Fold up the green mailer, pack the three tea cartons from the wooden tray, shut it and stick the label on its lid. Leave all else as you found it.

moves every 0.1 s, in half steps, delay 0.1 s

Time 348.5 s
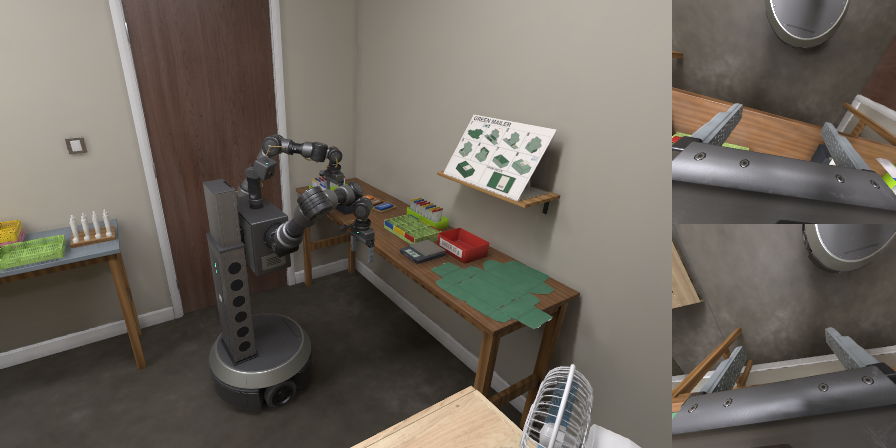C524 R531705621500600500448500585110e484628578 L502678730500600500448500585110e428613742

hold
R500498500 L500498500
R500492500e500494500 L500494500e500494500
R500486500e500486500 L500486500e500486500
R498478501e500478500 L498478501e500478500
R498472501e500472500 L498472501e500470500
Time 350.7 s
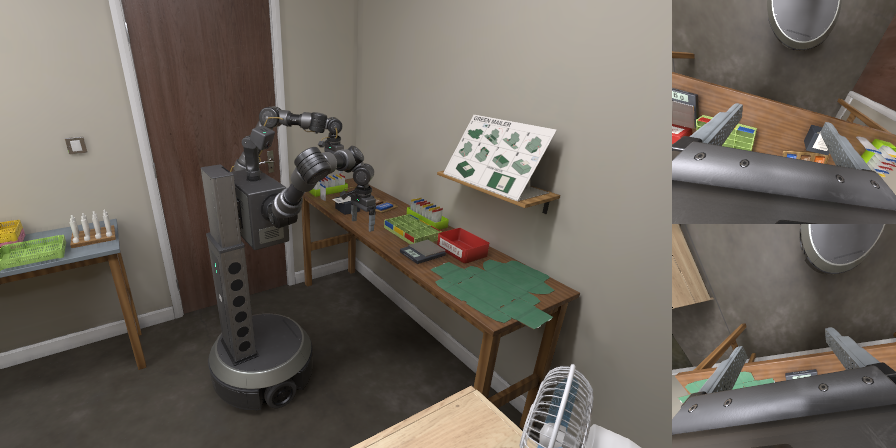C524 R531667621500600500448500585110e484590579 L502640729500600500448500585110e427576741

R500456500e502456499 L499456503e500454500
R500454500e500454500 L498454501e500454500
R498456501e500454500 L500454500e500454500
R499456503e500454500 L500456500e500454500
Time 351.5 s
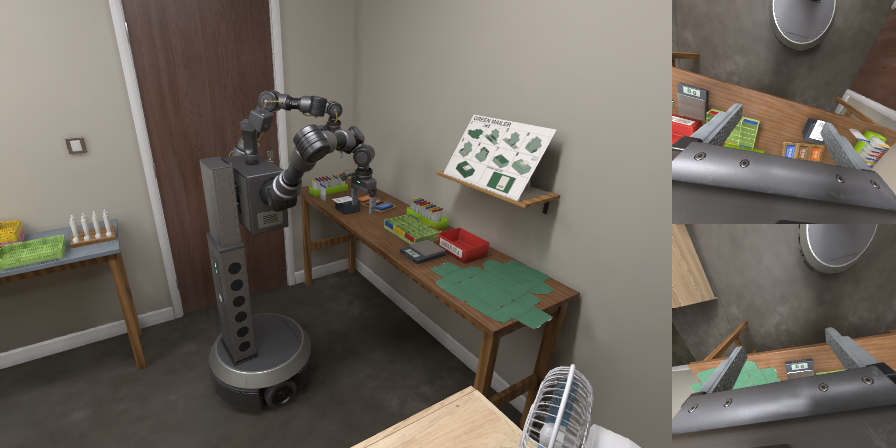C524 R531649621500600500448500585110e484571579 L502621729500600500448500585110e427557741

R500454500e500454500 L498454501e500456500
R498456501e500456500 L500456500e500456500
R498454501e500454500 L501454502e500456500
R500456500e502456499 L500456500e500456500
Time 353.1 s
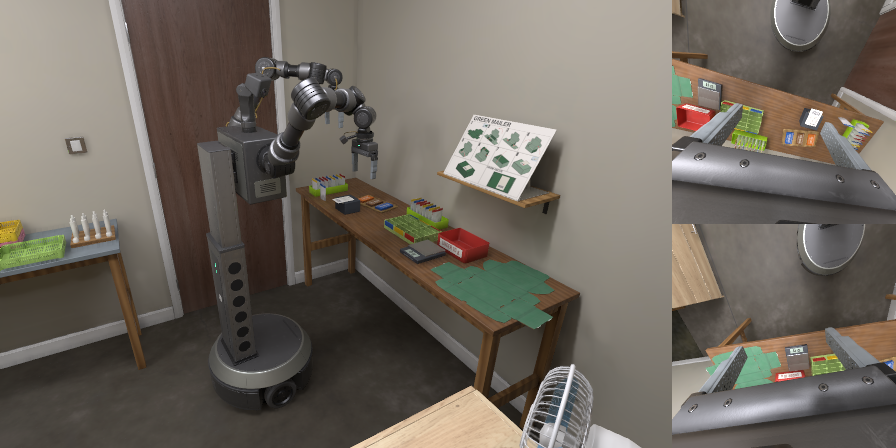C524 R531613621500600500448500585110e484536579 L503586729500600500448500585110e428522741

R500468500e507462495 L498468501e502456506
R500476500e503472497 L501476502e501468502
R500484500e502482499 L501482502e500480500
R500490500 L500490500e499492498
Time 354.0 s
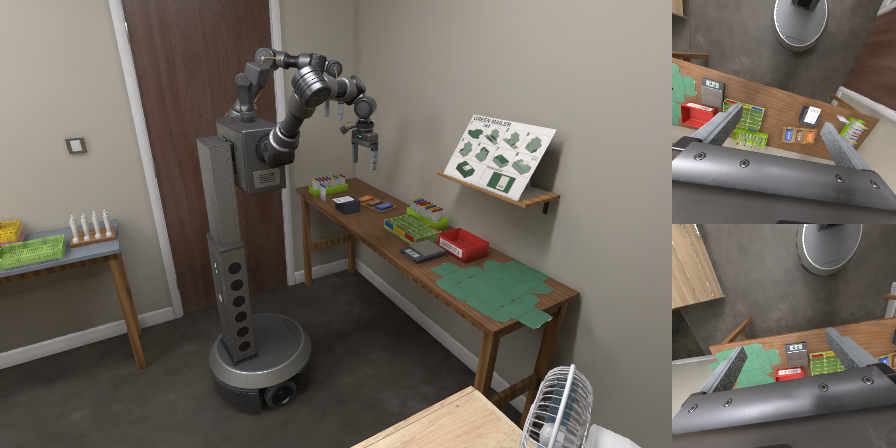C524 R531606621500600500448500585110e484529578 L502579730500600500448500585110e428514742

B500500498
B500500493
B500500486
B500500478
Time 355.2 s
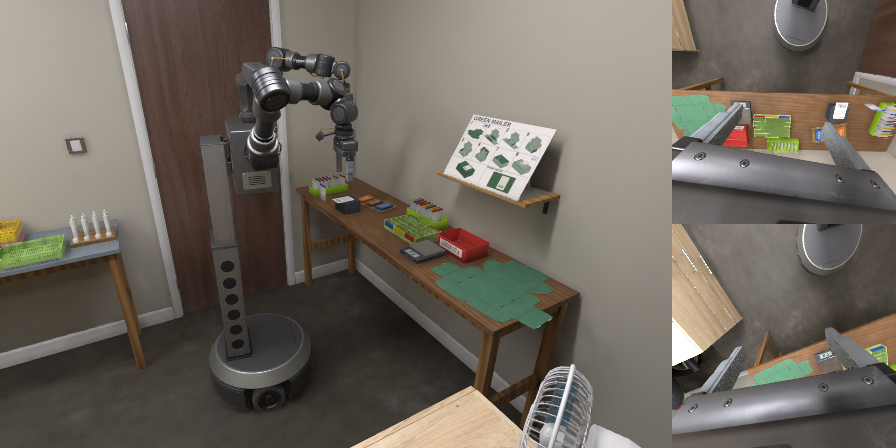C524 R506606583500600500477500597110e448529557 L513579695500600500476500597110e445515730

R497498499 B500500426
R497498499 B500500422
B500500421
B500500419
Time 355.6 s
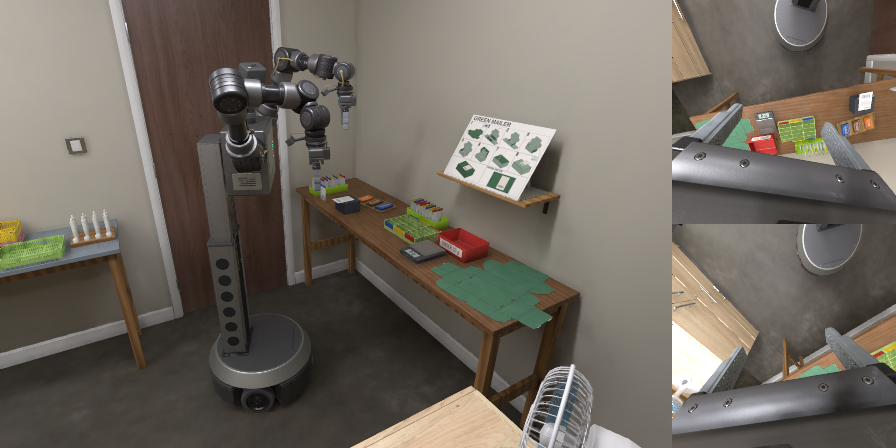C524 R480606561500600500500500600110e418529548 L513579668500600500500500600110e455515717

R498500501 B500500419
B500500417
B500500417
B500500419
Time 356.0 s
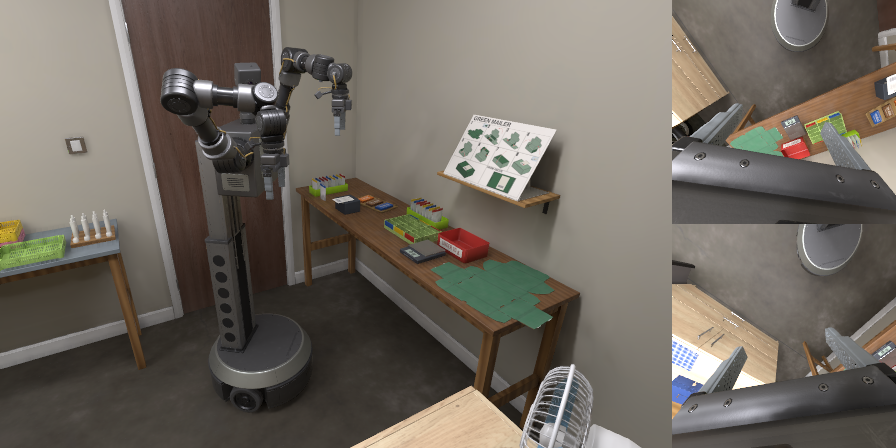C524 R447606544500600500525500597110e384530548 L506579640500600500525500597110e463515702

B500500421
B500500424
B500500426
B500500429
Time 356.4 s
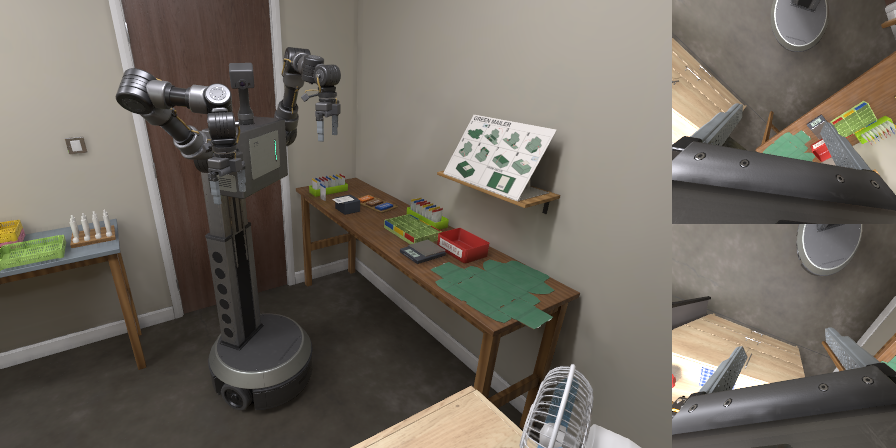C524 R414606537500600500547500588110e353530555 L493579616500600500547500588110e466515687

B500500433
B500500439
B500500444
R503498501 B500500450
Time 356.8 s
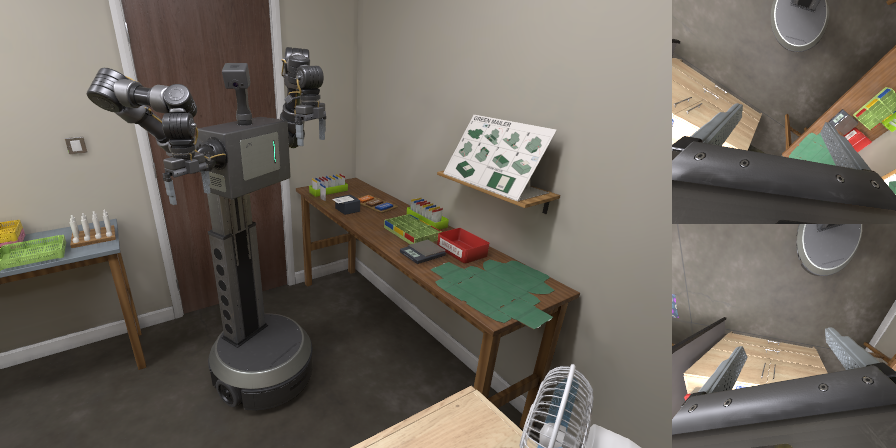C524 R386607536500600500563500577110e330530566 L479579599500600500563500578110e466515674

B500500457
B500500464
L503500503 B500500470
R503500501 B500500477
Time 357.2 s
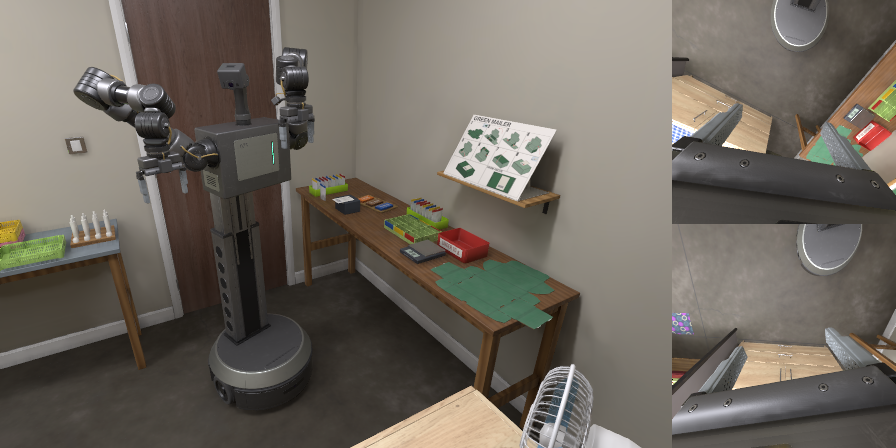C524 R369606539500600500572500570110e317530575 L469579590500600500572500570110e465515666

B500500485
R504500500 L503500501 B500500493
B501500498
B505500500
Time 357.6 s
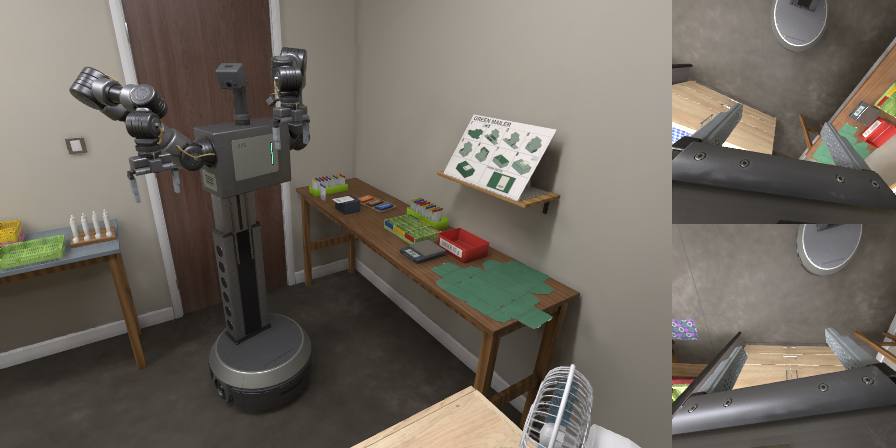C524 R365606540500600500574500567110e314529577 L466579588500600500574500568110e464514664

R503498501 B511500501
B517500501
B522500500
B527500500
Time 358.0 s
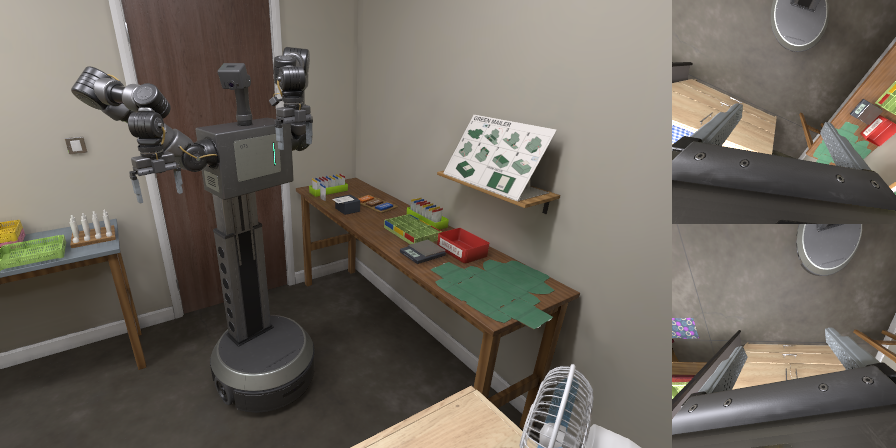C524 R370606535500600500574500567110e319529572 L471579584500600500574500568110e469514659

B532500500
B536500500
B541500500
B545500500
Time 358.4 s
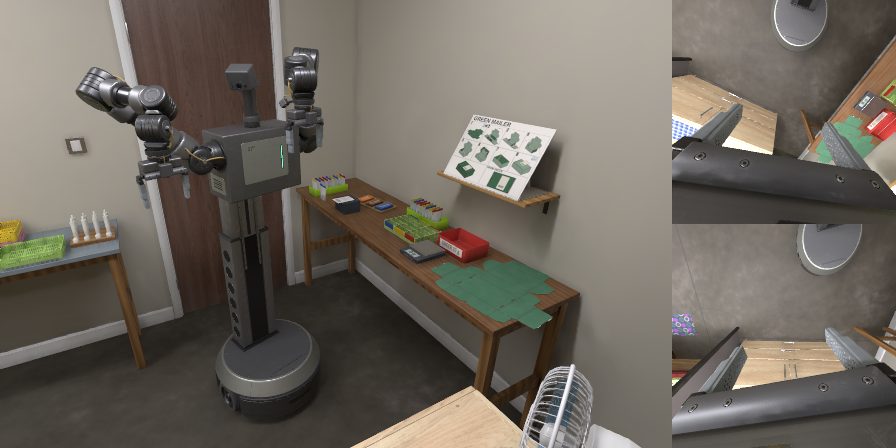C524 R381606524500600500574500567110e330529561 L482579572500600500574500568110e480514648

B549500500
B554500500
B557500500
B561500500
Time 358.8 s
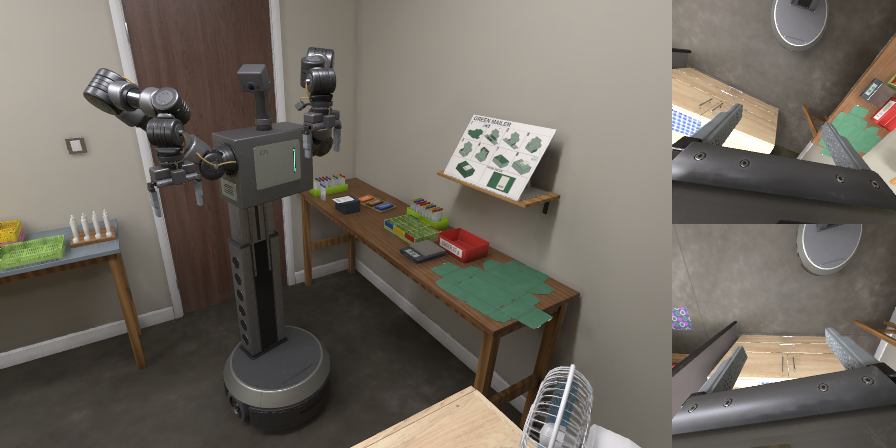C524 R396606506500600500574500567110e346529543 L497579555500600500574500568110e495514630

B563500500
B565500500
B568500499
B570500499
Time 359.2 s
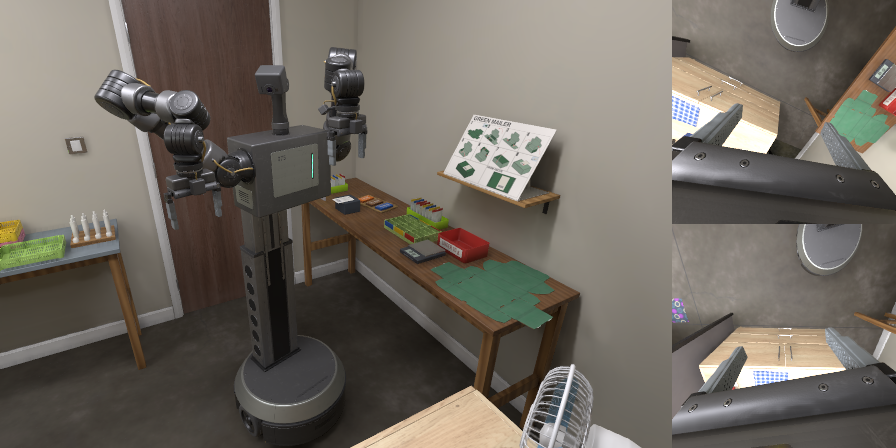C524 R416606485500600500574500567110e365529522 L517579534500600500574500568110e515514609

B571500500
B572500500
B573500500
B573500500
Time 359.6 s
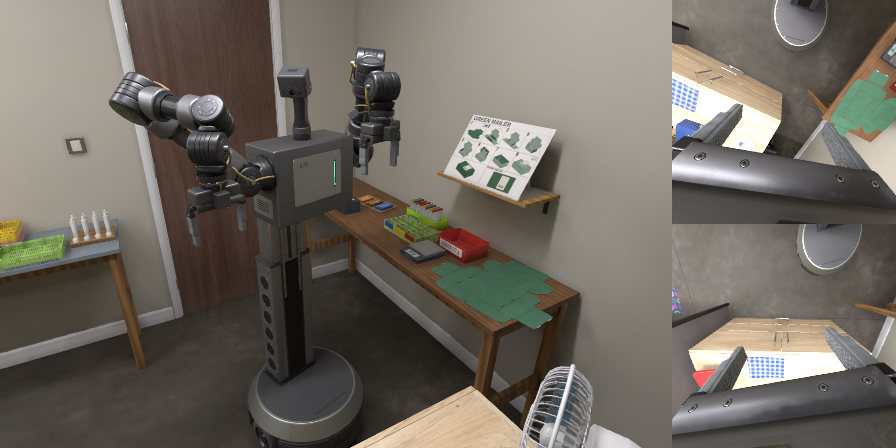C524 R438606461500600500574500567110e386529499 L539579510500600500574500568110e536514585

B574500500
B573500500
B571500500
B570500500
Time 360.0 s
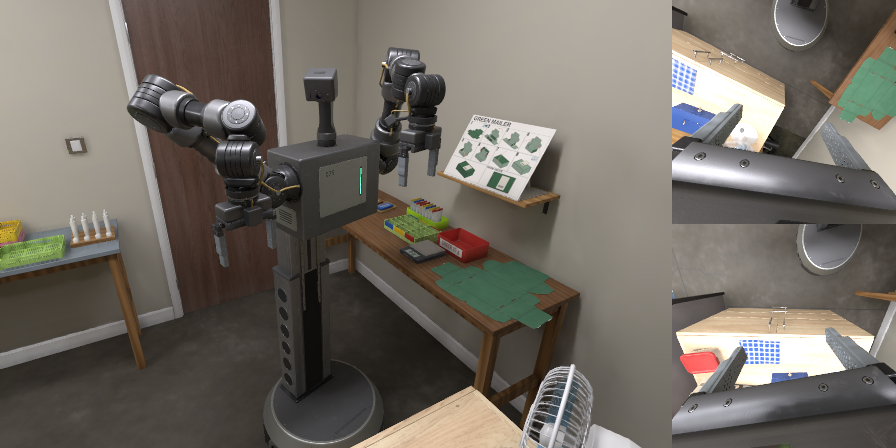C524 R459606437500600500574500567110e408529475 L560579486500600500574500568110e558514562

B569500500
B568500500
B565500499
B561500499
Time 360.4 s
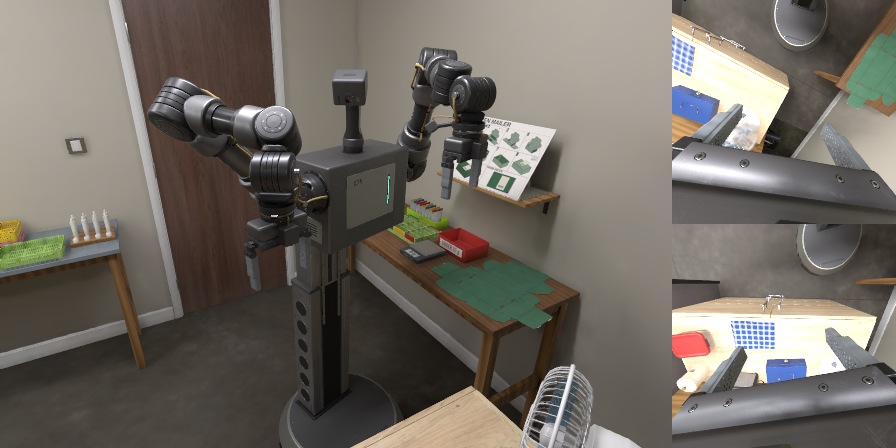C524 R479606415500600500574500567110e428529453 L581579464500600500574500567110e578514539

B558500500
B556500500
B552500500
B548500500
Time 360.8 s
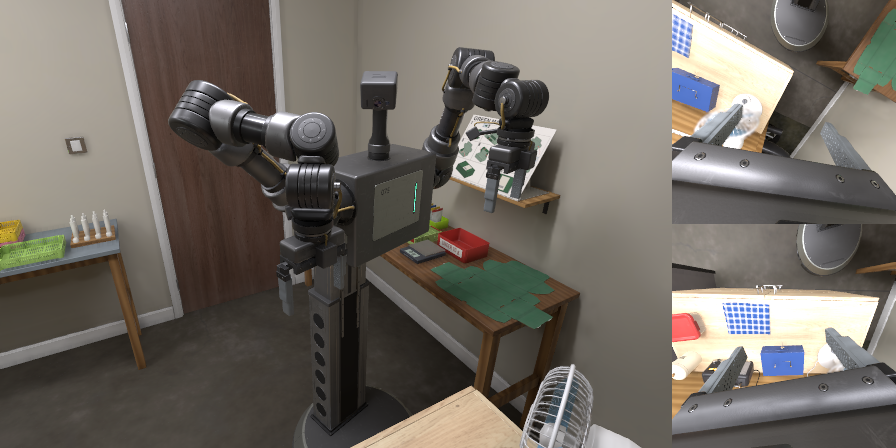C524 R496606397500600500574500567110e445529435 L597579445500600500574500567110e595514521

B543500500
B538500500
B534500500
B529500500
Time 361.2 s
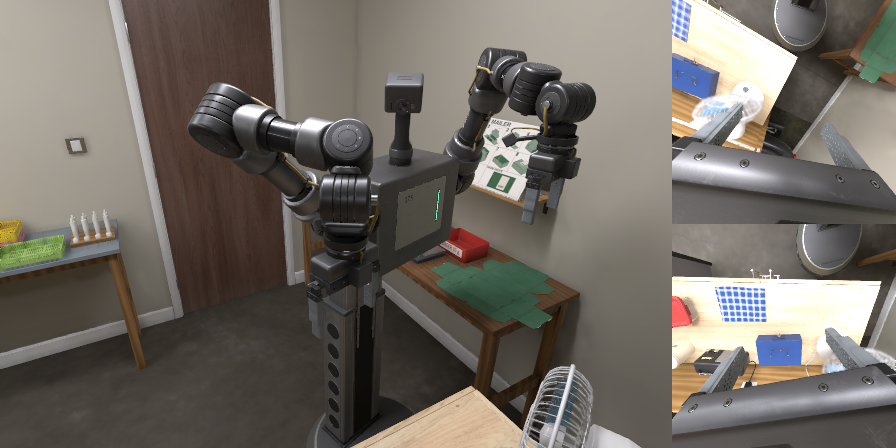C524 R508606384500600500574500567110e456529422 L609579432500600500574500567110e607514508

B525500500
B519500500
B514500500
B509500500
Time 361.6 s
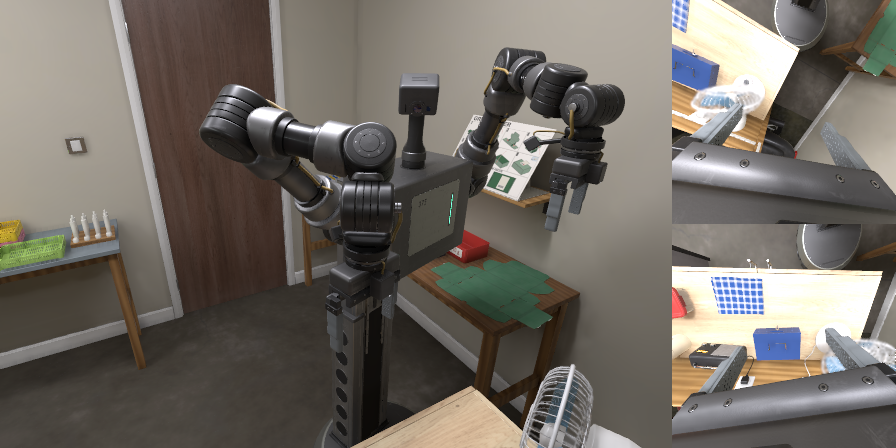C524 R514606377500600500574500567110e463529415 L615579425500600500574500567110e613514502

B503500501
B500500508
B500500523
L502500504 B501500539
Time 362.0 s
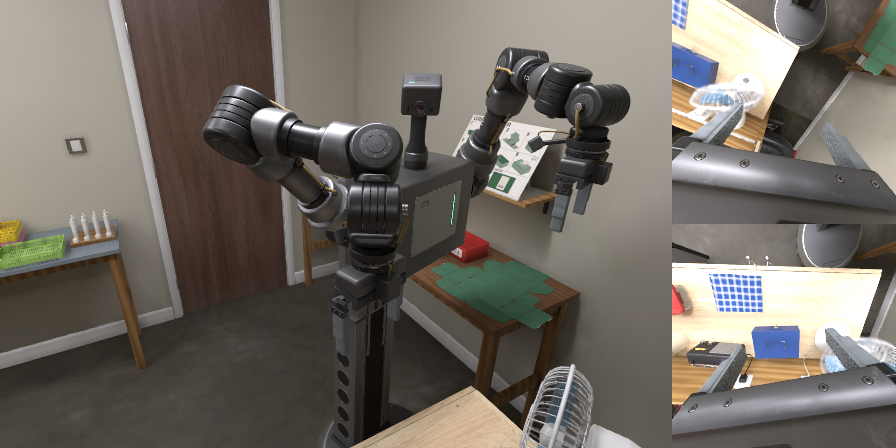C524 R518606376500600500572500569110e466529412 L617579428500600500572500570110e614514503

R510500498 L509502501 B501500552
B501500562
L508500503 B501500567
B501500569
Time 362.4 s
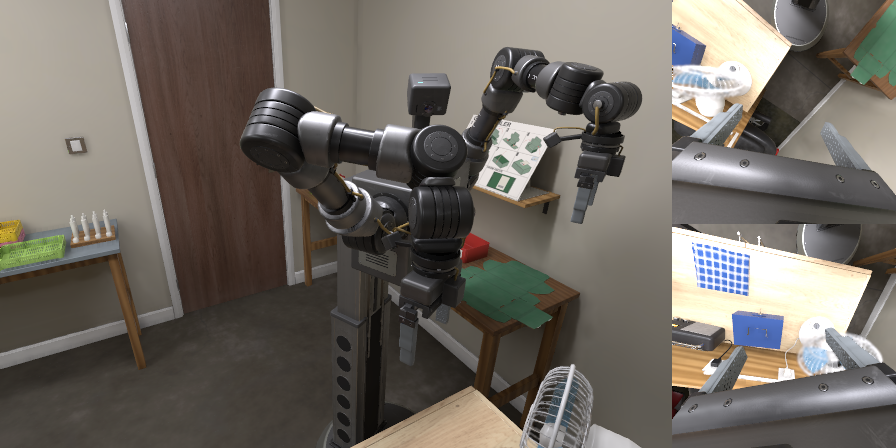C524 R546607372500600500558500581110e487529399 L634579441500600500558500581110e616514515

B500500565
B500500558
B500500548
B501500535
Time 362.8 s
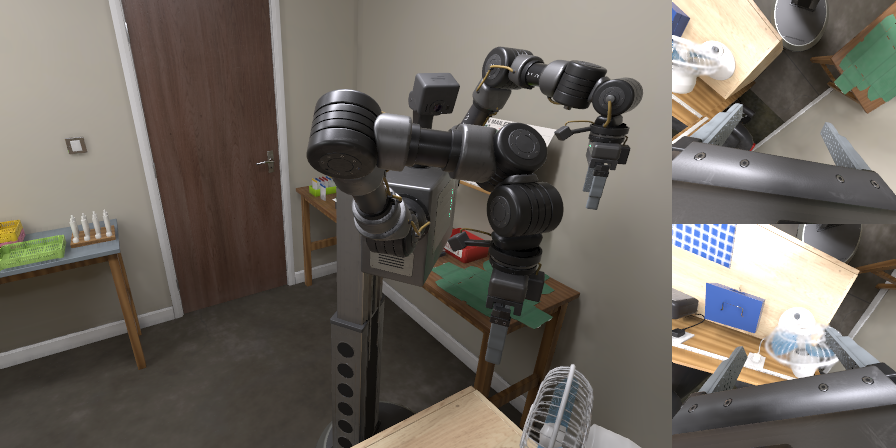C524 R571606375500600500543500590110e510529390 L646579458500600500543500590110e615514527

L498500496 B501500519
R497500499 L498500496
R493500499 B500500501
B500500502
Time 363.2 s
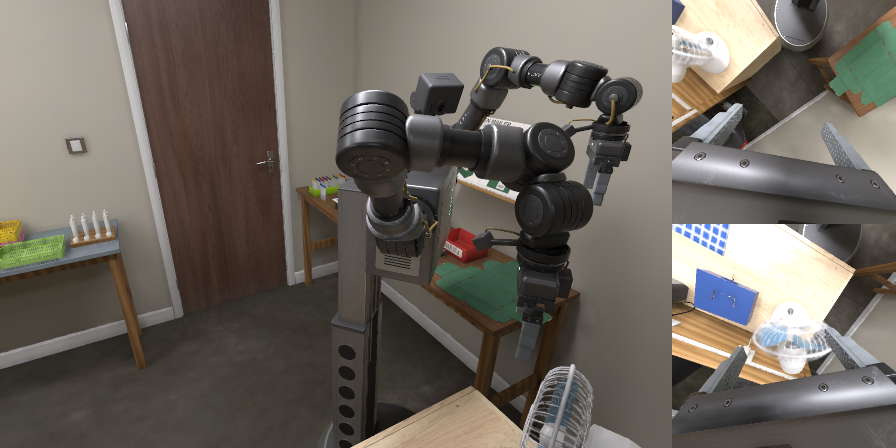C524 R576606375500600500540500592110e514529388 L649579461500600500539500592110e615514529

B500500504
L501500502 B500500506
B500500508
B500500509
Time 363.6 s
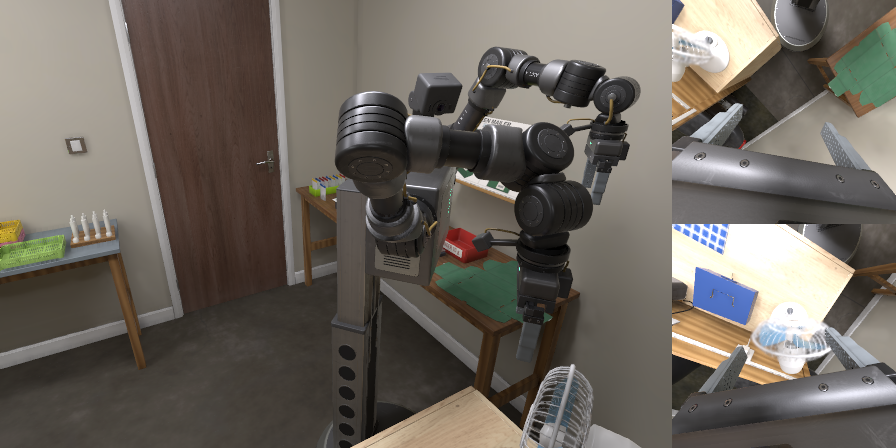C524 R578606376500600500538500592110e516529388 L649579463500600500538500593110e615514530

L500500500 B500500510
B500500511
B500500512
B500500513
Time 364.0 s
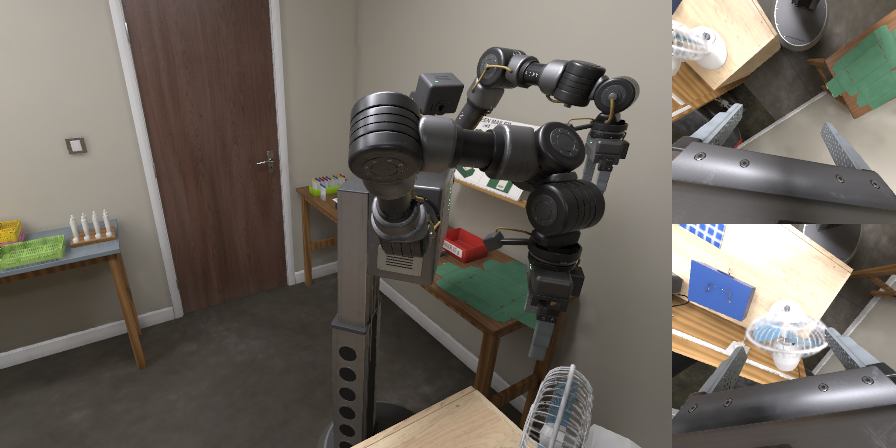C524 R583606377500600500535500594110e520529387 L651579466500600500535500594110e614514532

B500500515
B500500516
B500500516
B501500516
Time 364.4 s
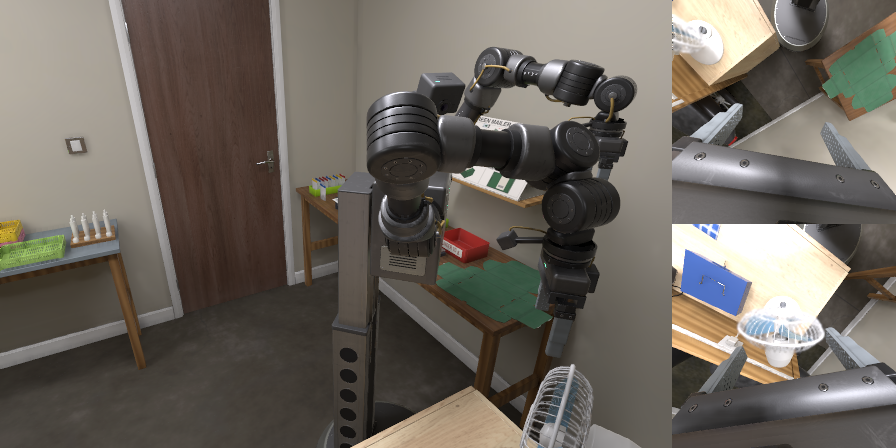C524 R590606378500600500531500595110e527529385 L653579471500600500530500595110e614514535

B501500516
B500500517
B500500518
B500500518
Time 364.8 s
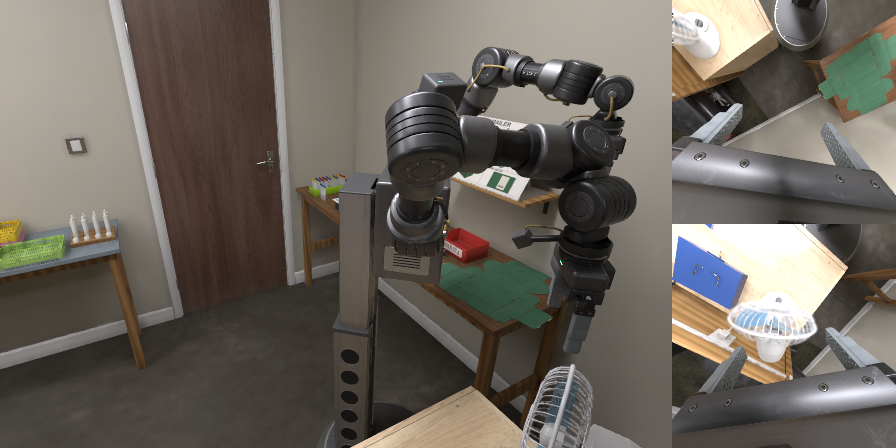C524 R597606381500600500526500597110e534529384 L656579476500600500525500597110e613514539

B500500517
B500500517
B500500517
B500500516
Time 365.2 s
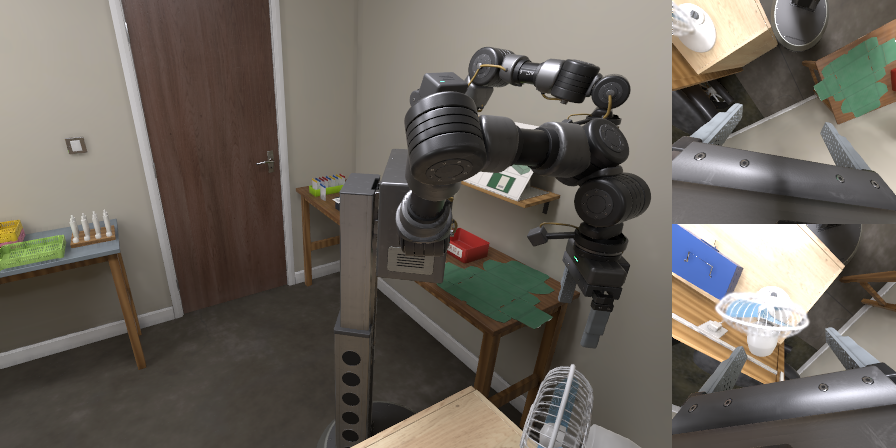C524 R604606383500600500520500598110e541529384 L658579482500600500520500598110e611514542

B501500516
B501500515
B500500514
B500500513
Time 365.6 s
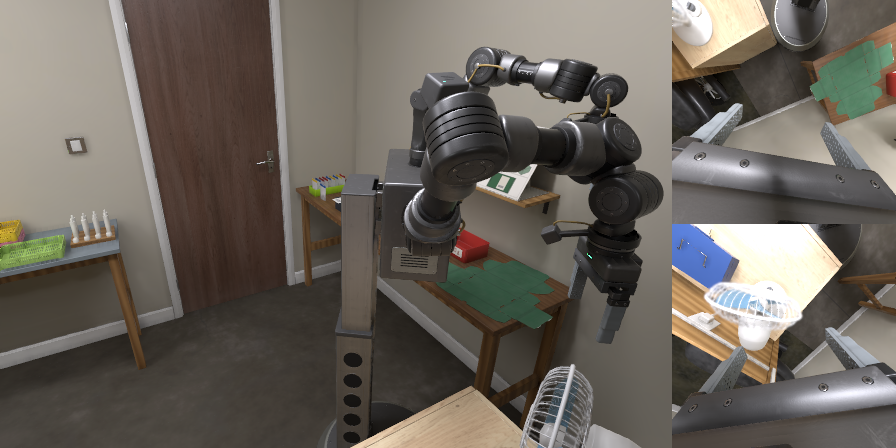C524 R611606386500600500516500599110e547529384 L660579487500600500516500599110e610514545

B500500512
B500500511
B500500510
B500500509
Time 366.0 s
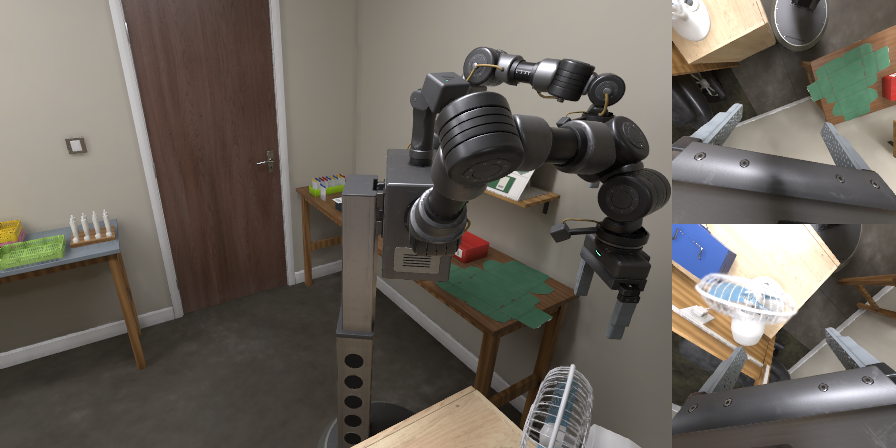C524 R615606388500600500512500599110e552529384 L660579491500600500512500599110e609514547

B500500507
B500500505
B500500504
hold
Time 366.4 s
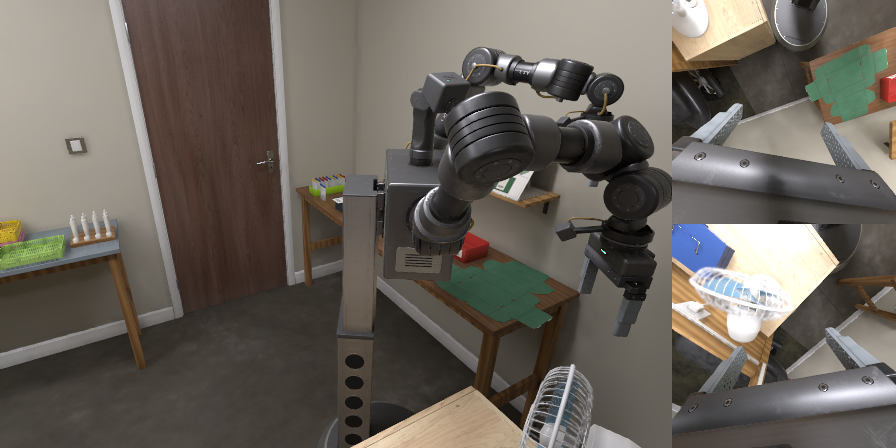C524 R617606390500600500511500599110e554529384 L661579493500600500510500599110e609514548

hold
hold
hold
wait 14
B498500504
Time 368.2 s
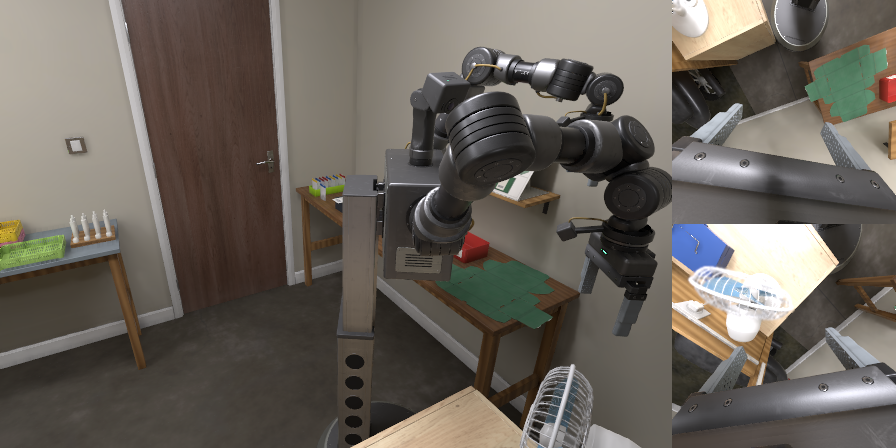C524 R617606390500600500511500599110e554529384 L661579493500600500510500599110e609514548

B492500516
B484500531
L496498506 B481499538
R494496507 B485500530
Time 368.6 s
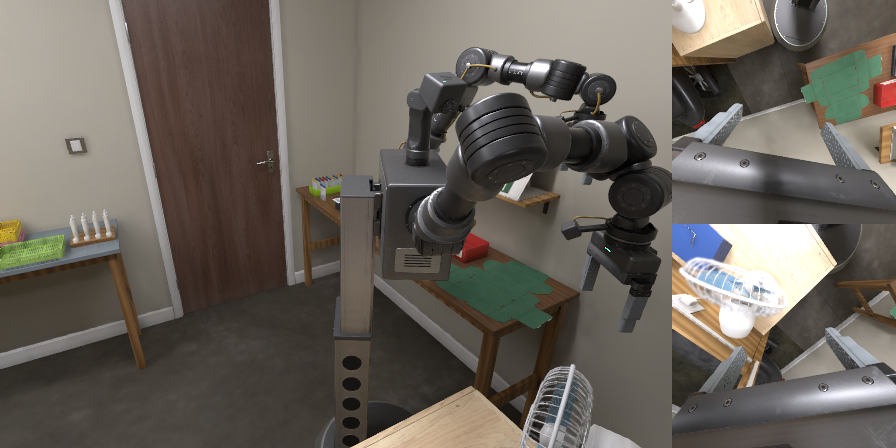C524 R622607395500600500503500600110e559529385 L657579502500600500503500600110e601514553

B493500514
R503502497 L505502496 B499500505
R509506492 B501500507
B501500510
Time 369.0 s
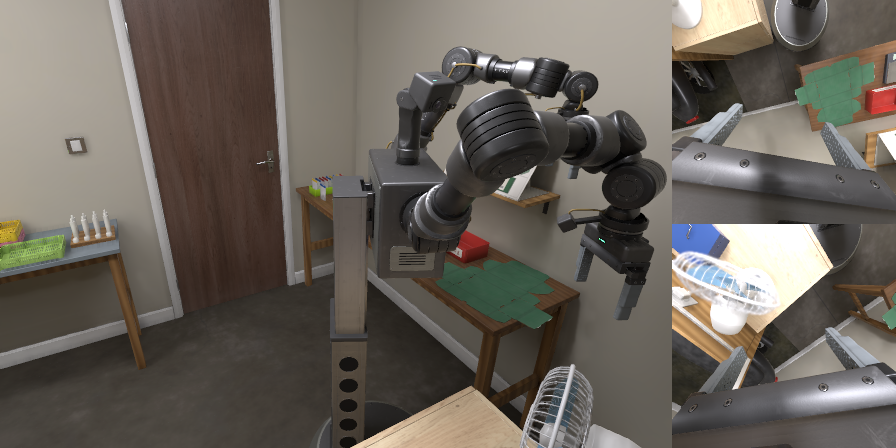C524 R624606398500600500499500600110e562529385 L655579506500600500499500600110e598514555

B501500510
B501500506
hold
hold
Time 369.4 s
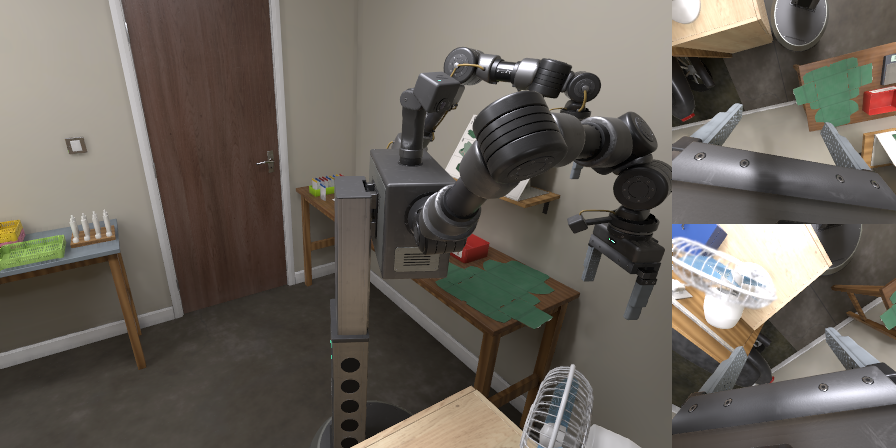C524 R627606401500600500497500600110e565529386 L656579509500600500497500600110e597514556

hold
hold
hold
hold
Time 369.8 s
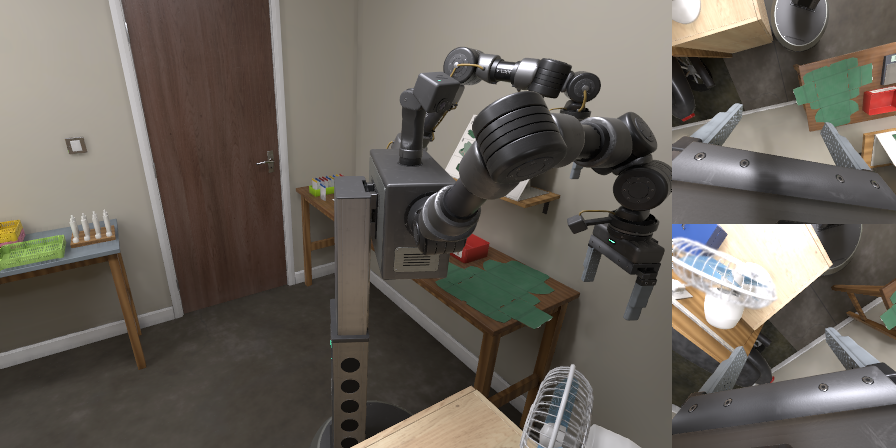C524 R627607400500600500497500600110e565529386 L656579508500600500497500600110e597514556

hold
hold
hold
hold
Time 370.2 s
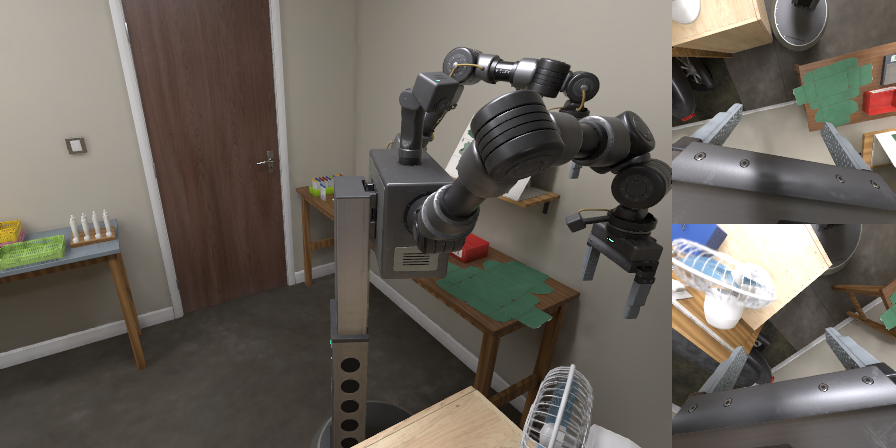C524 R627606400500600500497500600110e565529386 L656579509500600500497500600110e597514556

hold
hold
hold
hold
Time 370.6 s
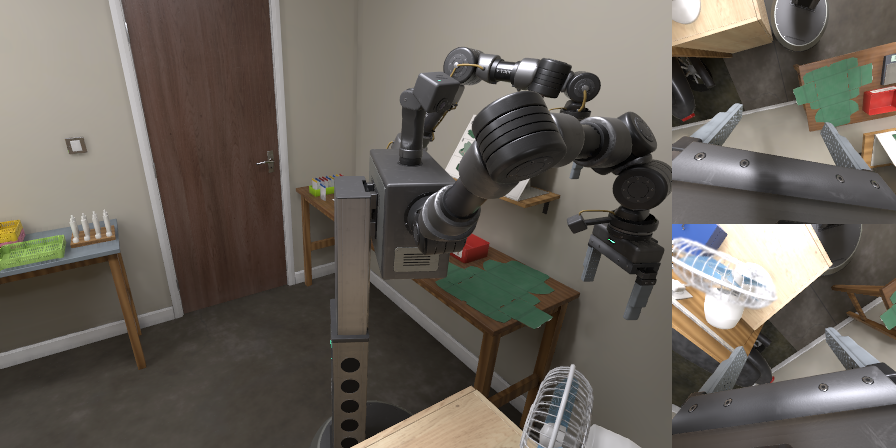C524 R627606400500600500497500600110e565529386 L656579508500600500497500600110e597514556

hold
hold
hold
hold
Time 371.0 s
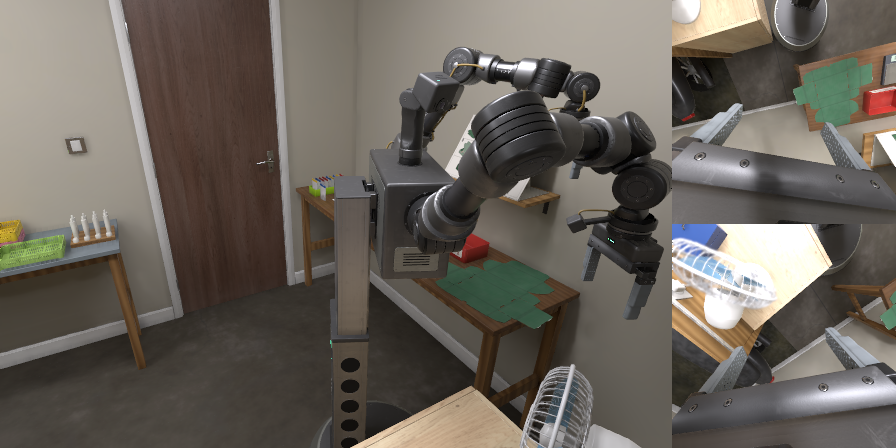C524 R627606400500600500497500600110e565529386 L656579508500600500497500600110e597514556

hold
hold
hold
hold
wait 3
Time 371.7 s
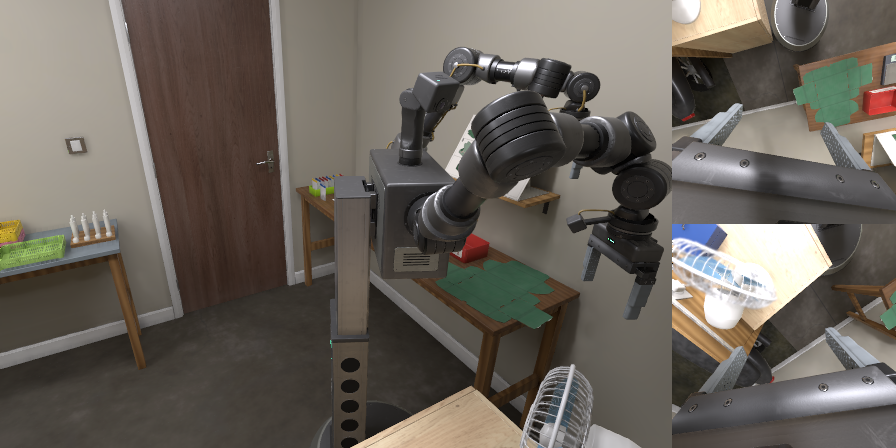C524 R627606400500600500497500600110e565529386 L656579508500600500497500600110e597514556

B498500500
B488500500
B473500500
B459500501
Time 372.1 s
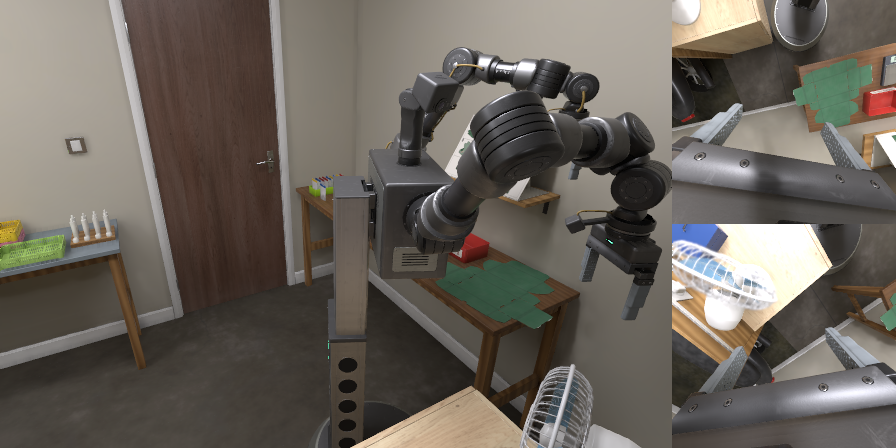C524 R623607400499600500497500600110e559529386 L653580508499600500497500600110e592514556

B452500501
B453500500
B461500500
B476500500
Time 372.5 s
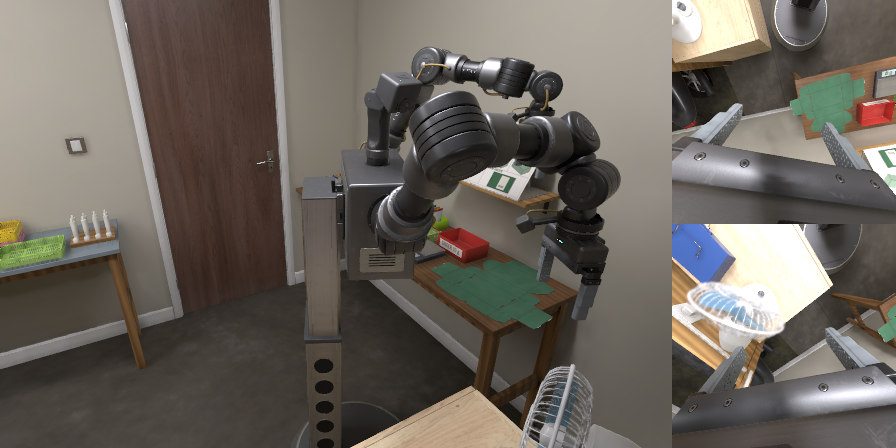C524 R599606399501600500497500600110e540529385 L628578508501600500497500600110e572514555

B493500502
B504500510
B510500523
B513500536
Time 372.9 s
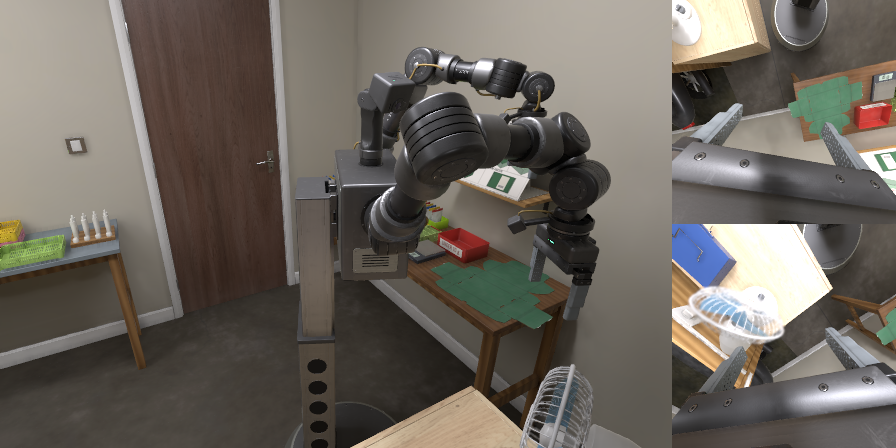C524 R606607402500600500494500600110e544529386 L632579511500600500494500600110e571514557

R496496506 L494498507 B516501547
B519501557
R503498507 B523501563
L507502506 B525502569
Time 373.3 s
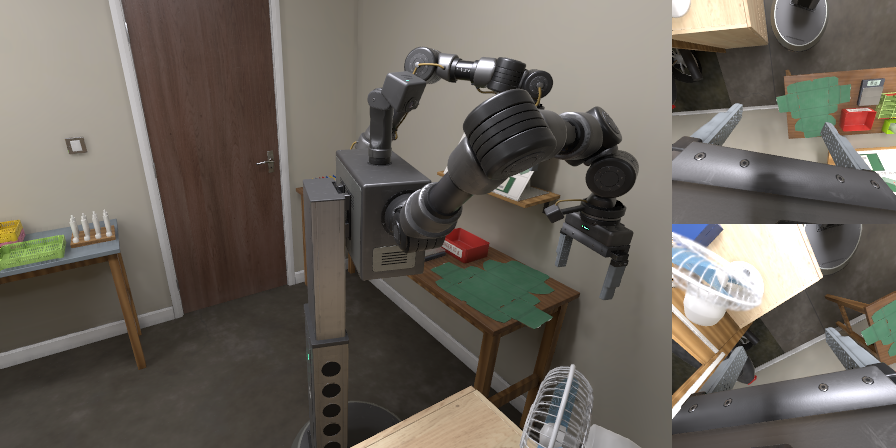C524 R630606420500600500478500597110e573529394 L637579532500600500477500597110e571514567

L508502503 B527502575
B526502573
B526502571
B524502568
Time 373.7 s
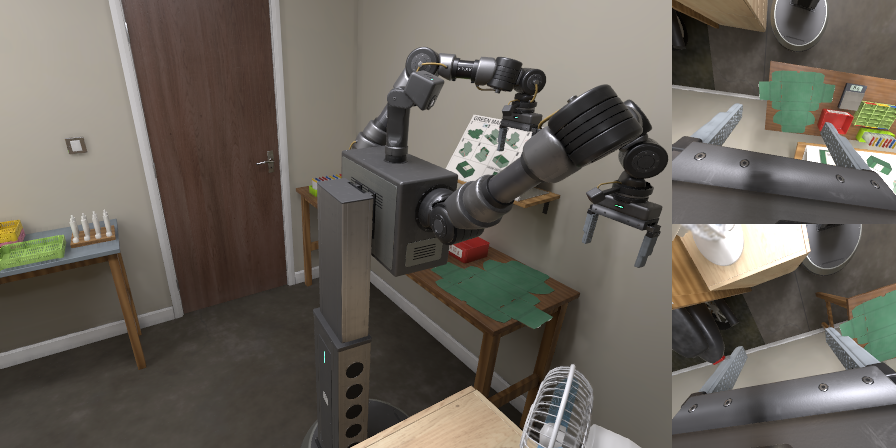C524 R662607451500600500456500590110e611529412 L644579561500600500456500590110e570514580

B523501563
B520501553
B516501544
B512501534
